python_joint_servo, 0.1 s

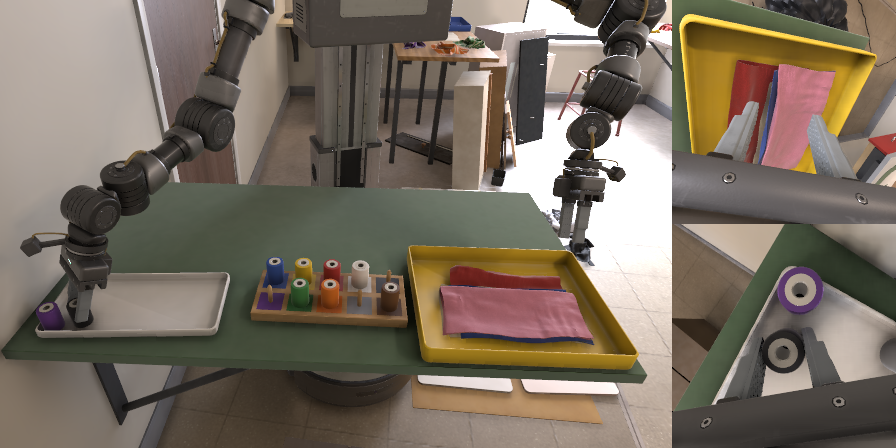R joints 16 24 39 58 1 -64 20, 429 -724 40, 16 -34 -93, -90 -44 0, 35. L joints 71 40 -104 89 -37 -21 18, 598 252 138, 39 -20 -90, 84 -31 44, 50. Torso joints 944. Base. Camera 1175 -445 664, -79 26 -55, 30 95 1
right.servo_j([0.272, 0.419, 0.689, 1.004, 0.013, -1.122, 0.350])
right.gripper.move(0.035)
left.servo_j([1.238, 0.695, -1.817, 1.547, -0.638, -0.372, 0.322])
left.gripper.move(0.050)
torso.move(0.944)
base.move(0.000, 0.000, 0.000)

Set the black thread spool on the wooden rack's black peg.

right.servo_j([0.269, 0.417, 0.692, 1.030, 0.011, -1.143, 0.349])
right.gripper.move(0.032)
